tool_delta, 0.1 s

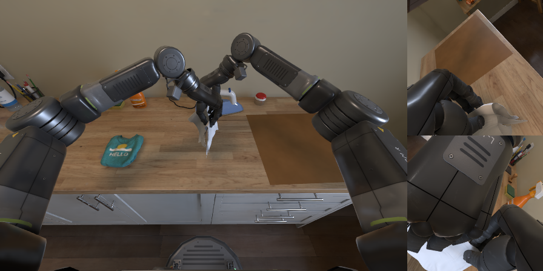R 17 353 471, 0 100 0, -100 0 9, 0, tips 16 36 125, 17 52 126, 4 49 125, -12 47 122, -28 49 109. L 19 352 376, 0 100 0, -100 0 -3, 0, tips 13 -36 124, 23 -51 125, 4 -51 126, -12 -48 122, -28 -49 109. Base. Head 0 48. Camera 1480, 0 74 67, 100 0 0

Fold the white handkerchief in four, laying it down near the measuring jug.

R500500500500500500500t501525490i502485494m500495497r500500500l500501500 L500500500500500500500t505479492i497511495m501508496r501503498l500499500 E499499
